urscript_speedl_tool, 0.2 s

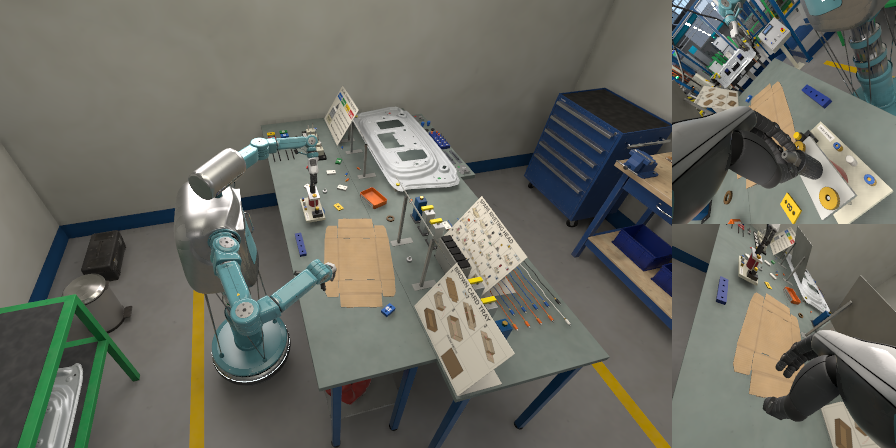R -33 1219 937, 0 100 0, 41 0 91, 40, tips 15 19 124, 24 74 125, 7 74 125. L -125 1268 1677, 1 100 0, -22 0 97, 7, tips 12 -34 124, 25 -63 126, 5 -49 120. Base. Camera 1466, 0 69 73, 100 0 0

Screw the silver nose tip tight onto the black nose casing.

speedl(in_tool([0.000, 0.000, 0.000, 0.00, 0.00, 0.00]), a=5) # right
rq_move(149) # right
set_thumb([0.000, 0.000, 0.000]) # right
set_index([0.000, 0.000, 0.000]) # right
set_middle([0.000, 0.000, 0.000]) # right
speedl(in_tool([0.000, 0.000, 0.000, 0.00, 0.00, 0.00]), a=5) # left
rq_move(224) # left
set_thumb([0.002, 0.009, 0.001]) # left
set_index([0.000, -0.011, -0.001]) # left
set_middle([0.004, -0.016, 0.005]) # left
set_base([0.000, 0.000, 0.00])
